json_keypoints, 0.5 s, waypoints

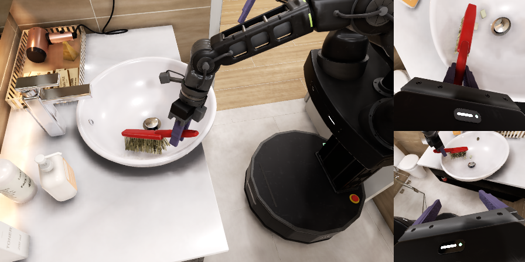R 358 -237 1017, 54 41 -74, 55 -83 -6, 110. L 667 50 885, 31 18 -93, -63 -70 -34, 22. Camera 708 469 1535, -13 -55 -82, -98 20 2
{"right": {"points": [294.1, -286.0, 1105.7, 322.6, -182.9, 1020.9, 394.3, -291.0, 1013.1]}, "left": {"points": [629.4, 29.0, 996.9, 653.8, 35.7, 877.8, 679.9, 64.9, 892.1]}}

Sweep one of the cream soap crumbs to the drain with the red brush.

{"right": {"points": [293.9, -286.1, 1105.5, 322.6, -183.0, 1020.8, 394.3, -291.2, 1013.2]}, "left": {"points": [609.0, 5.2, 980.3, 640.5, 19.3, 865.0, 652.9, 33.4, 871.8]}}
